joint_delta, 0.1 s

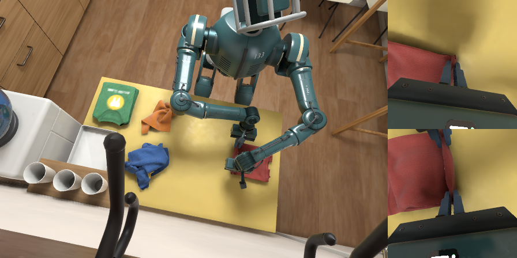R joints 84 2 -95 98 -119 89 99, 420 81 784, 38 0 -93, -1 -100 0, 7. L joints 92 17 -102 72 95 -80 -127, 542 74 781, 0 0 -100, -1 -100 0, 8. Torso joints 260. Base. Camera 735 -144 1796, -33 0 -94, -17 98 6

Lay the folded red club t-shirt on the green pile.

R499494499493500499500497 L496506499502498503497496 B500500500
